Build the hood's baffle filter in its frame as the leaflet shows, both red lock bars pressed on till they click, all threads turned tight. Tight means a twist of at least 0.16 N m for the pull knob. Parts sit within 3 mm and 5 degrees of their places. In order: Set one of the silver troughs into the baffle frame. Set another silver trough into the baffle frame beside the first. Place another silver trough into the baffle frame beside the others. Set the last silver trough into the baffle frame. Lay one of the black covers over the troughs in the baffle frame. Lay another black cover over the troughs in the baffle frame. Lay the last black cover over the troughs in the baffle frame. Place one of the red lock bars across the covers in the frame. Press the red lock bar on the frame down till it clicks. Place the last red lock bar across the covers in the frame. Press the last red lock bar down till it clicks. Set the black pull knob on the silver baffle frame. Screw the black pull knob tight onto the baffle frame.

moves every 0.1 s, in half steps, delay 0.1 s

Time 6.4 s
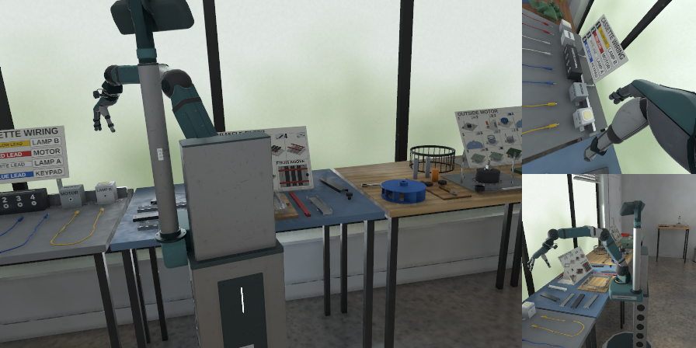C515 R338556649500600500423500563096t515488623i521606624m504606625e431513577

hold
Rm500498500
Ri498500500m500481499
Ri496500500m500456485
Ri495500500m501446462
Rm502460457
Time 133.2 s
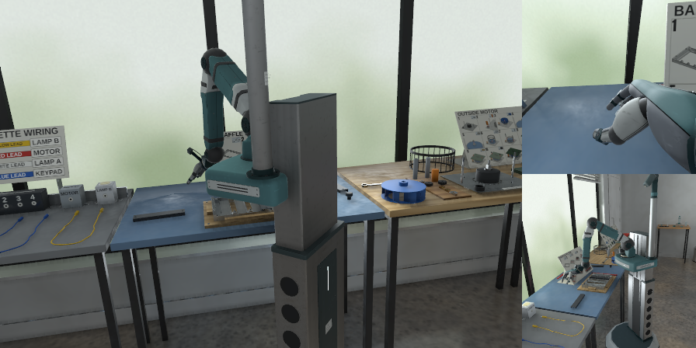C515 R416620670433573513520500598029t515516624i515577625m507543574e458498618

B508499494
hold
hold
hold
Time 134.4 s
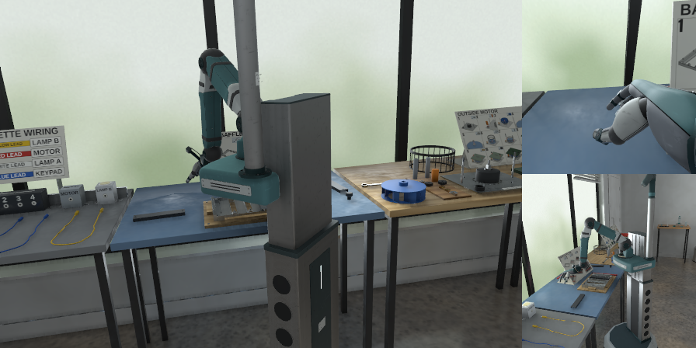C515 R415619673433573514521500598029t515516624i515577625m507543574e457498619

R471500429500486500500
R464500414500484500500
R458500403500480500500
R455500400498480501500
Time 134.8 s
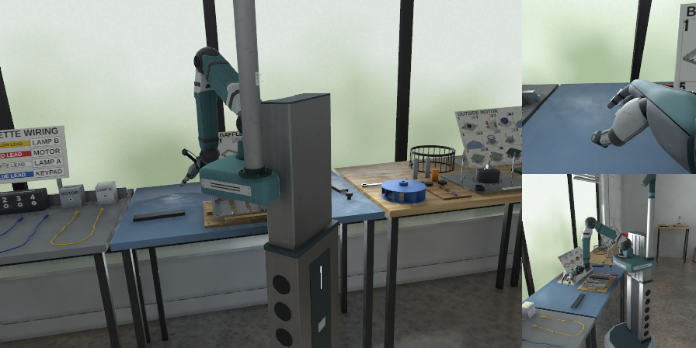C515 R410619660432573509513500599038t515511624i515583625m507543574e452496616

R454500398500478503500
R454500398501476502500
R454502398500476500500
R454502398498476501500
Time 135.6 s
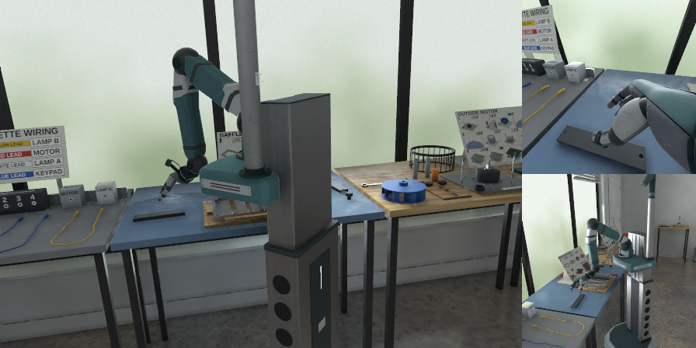C515 R393622619432572486480500598038t515511624i515583625m507543574e434499600

R497524493500498500500
hold
hold
R499500498
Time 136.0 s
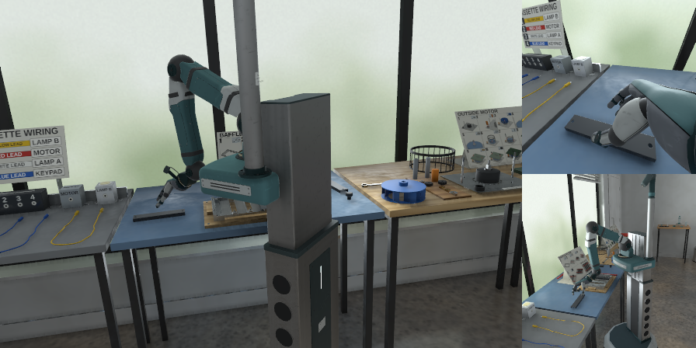C515 R392626618432572485479500598038t515511624i515583625m507543574e432502600

hold
hold
hold
R497500500500500500500
hold
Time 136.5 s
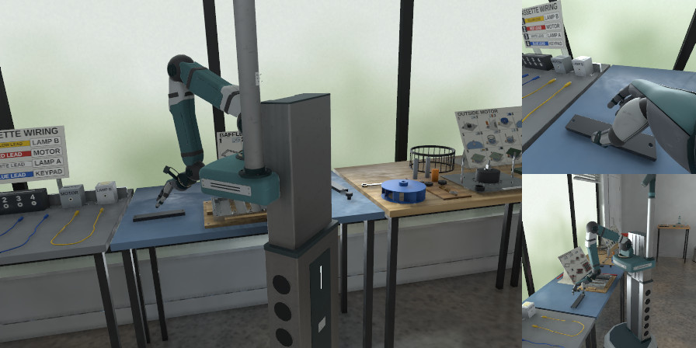C515 R391626618432572485479500598038t515511624i515583625m507543574e432502600

hold
hold
R503516500
R504534502
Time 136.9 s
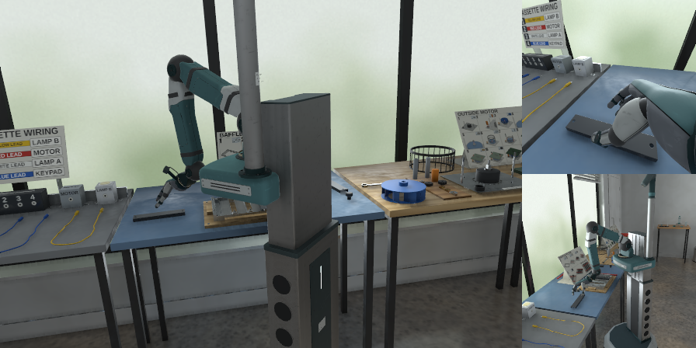C515 R391627618432572485479500598038t515511624i515583625m507543574e431503601

R504546502
R503546500
R503540500
R500530500
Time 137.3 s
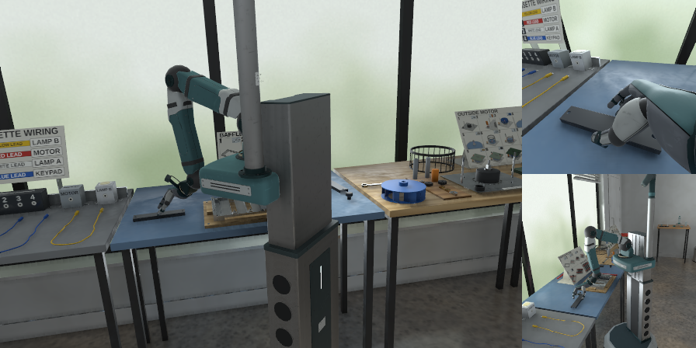C515 R392635618432572485479500598038t515511624i515583625m507543574e429510603

R500518500
hold
hold
hold
Rt500507500i500494500
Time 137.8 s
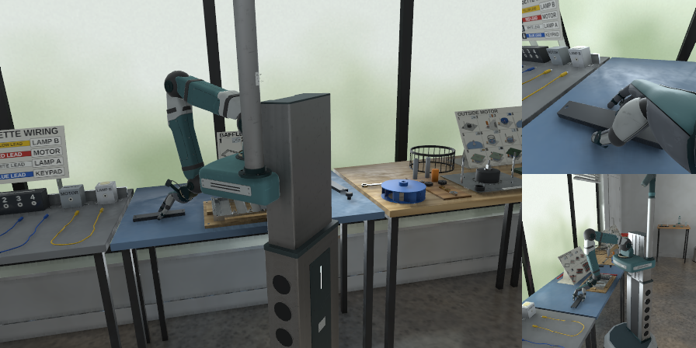C515 R392638618432572485479500598038t515511624i515583625m507543574e427515604

hold
Ri500495500
Rt500504500i500495500
Rt500503500i500495500
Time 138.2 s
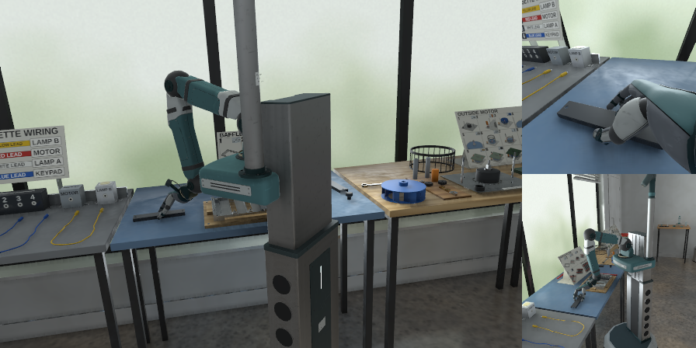C515 R392638618432572485479500598028t515518624i515576625m507543574e427515604

Rt500503500i500495500
Rt500504500i500495500
Rt500504500
Rt500502500i500498500
Rt501507499i501493499m500500498
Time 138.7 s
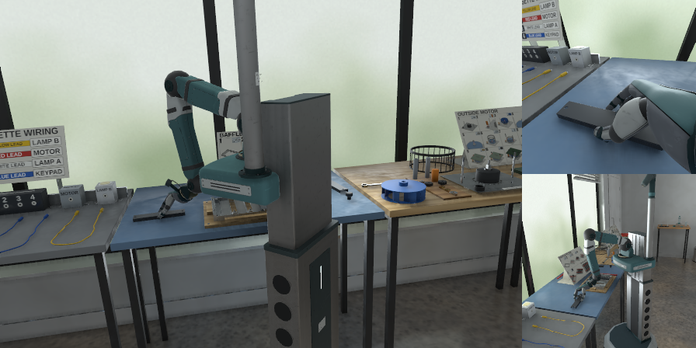C515 R392638618432572485479500598022t515521624i515571625m507543572e427515604

Rt501512498i502488498m500500497
Rt501512497i502487497m500500497
R501488502t501514497i502486497m500500497
R501468502m500500497
R500442500m500500497
R497420497m500500497
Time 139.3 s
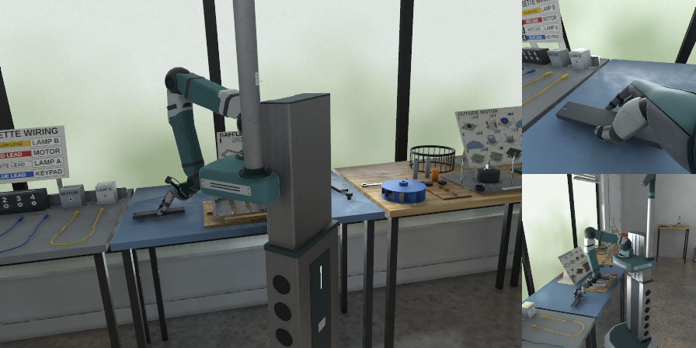C515 R392634618433572485479500598021t515521624i516571625m507543569e428512603

R490406488500496500500
R477404472500490500500m500500497
R466406458500486500500
R457412447498484501500
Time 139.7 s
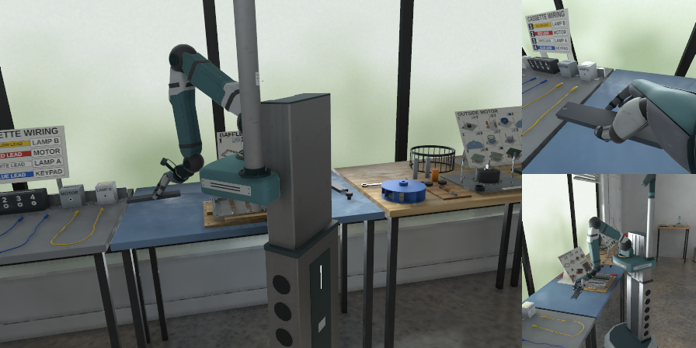C515 R389615614433572483475500597021t515521624i516571625m507543565e435494596

R454416442498484501500m500501498
R451418442500484503500
R451418442500482503500
R451418439498484501500
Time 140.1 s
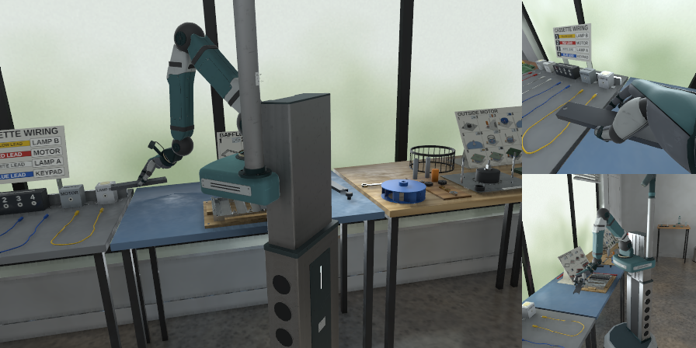C515 R379596602435571474463500593022t515521624i516571625m507544563e447476580

R451418439498484501500
R452418441498484501500
R452418441500484503500
R453418438498484501500
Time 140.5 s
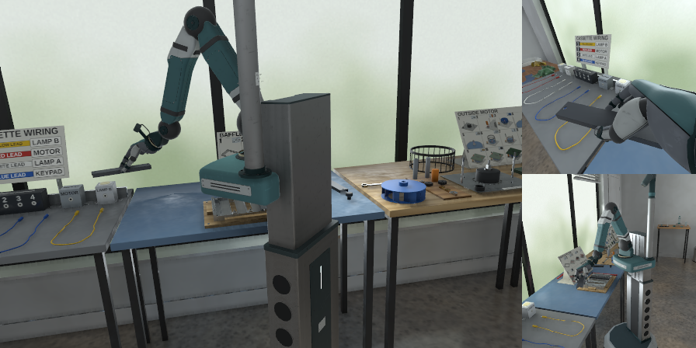C515 R370581591437571468454500589022t515521624i516571625m507544563e455469572

R451416439498486501500
R452418441498486501500
R454420442500486503500t503514497m500501500
R456426443500488503500
